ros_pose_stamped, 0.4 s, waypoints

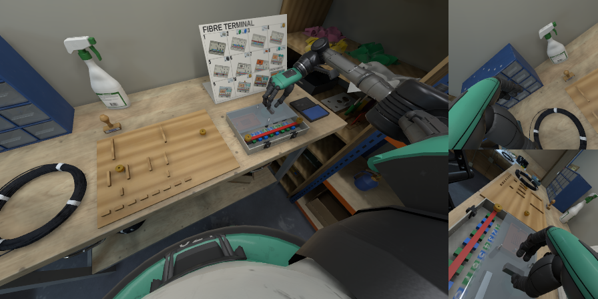R 503 -363 978, -2 21 -98, -5 98 22, 28, tips 15 25 124, 23 68 125, 6 68 126, -10 40 63, -22 40 58. L 361 378 1301, 0 -1 -100, -99 -16 0, 96, tips 15 12 123, 21 -106 124, 4 -106 125, -13 -107 122, -28 -104 102. Base. Head -18 52. Camera 95 -23 1363, 54 -19 -82, -30 -95 2
right_pose: {position: {x: 0.5031, y: -0.3626, z: 0.9779}, orientation: {x: 0.024, y: -0.994, z: -0.108, w: 0.009}}
right_gripper: {position: 0.0279}
right_thumb: {thumb_x: 0.0147, thumb_y: 0.0253, thumb_z: 0.1244}
right_index: {index_x: 0.0235, index_y: 0.0680, index_z: 0.1254}
right_middle: {middle_x: 0.0065, middle_y: 0.0684, middle_z: 0.1255}
right_ring: {ring_x: -0.0098, ring_y: 0.0401, ring_z: 0.0627}
right_little: {little_x: -0.0218, little_y: 0.0397, little_z: 0.0581}
left_pose: {position: {x: 0.3614, y: 0.3780, z: 1.3013}, orientation: {x: 0.763, y: -0.646, z: 0.002, w: 0.002}}
left_gripper: {position: 0.0960}
left_thumb: {thumb_x: 0.0151, thumb_y: 0.0120, thumb_z: 0.1231}
left_index: {index_x: 0.0211, index_y: -0.1057, index_z: 0.1242}
left_middle: {middle_x: 0.0040, middle_y: -0.1062, middle_z: 0.1253}
left_ring: {ring_x: -0.0125, ring_y: -0.1069, ring_z: 0.1215}
left_little: {little_x: -0.0281, little_y: -0.1044, little_z: 0.1022}
base: {forward: 0.0000, left: 0.0000, turn_left: 0.000}
head: {pan: -0.307, tilt: 0.906}

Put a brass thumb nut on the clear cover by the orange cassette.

right_pose: {position: {x: 0.4992, y: -0.2845, z: 0.9921}, orientation: {x: -0.183, y: -0.980, z: -0.079, w: -0.007}}
right_gripper: {position: 0.0361}
right_thumb: {thumb_x: 0.0148, thumb_y: 0.0212, thumb_z: 0.1246}
right_index: {index_x: 0.0242, index_y: 0.0721, index_z: 0.1254}
right_middle: {middle_x: 0.0065, middle_y: 0.0726, middle_z: 0.1256}
right_ring: {ring_x: -0.0098, ring_y: 0.0401, ring_z: 0.0653}
right_little: {little_x: -0.0217, little_y: 0.0396, little_z: 0.0588}
left_pose: {position: {x: 0.3612, y: 0.3779, z: 1.3014}, orientation: {x: 0.763, y: -0.647, z: 0.003, w: 0.002}}
base: {forward: 0.0000, left: -0.0001, turn_left: 0.000}
